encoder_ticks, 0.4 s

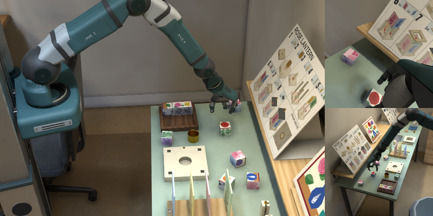R joints 0 55 93 5 15, 661 24 96, -15 16 -98, 96 -21 -18, 36, tips 15 11 124, 15 82 125, 6 43 74. Torso joints 752. Base. Camera 107 -1202 1129, 20 77 -60, 96 -29 -4
2047,2675,3106,2100,2221,36,15,11,124,15,82,125,6,43,74,752,0,0,2048

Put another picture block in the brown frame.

2078,2720,3031,2147,2187,36,15,11,124,15,83,126,6,43,75,752,0,0,2048
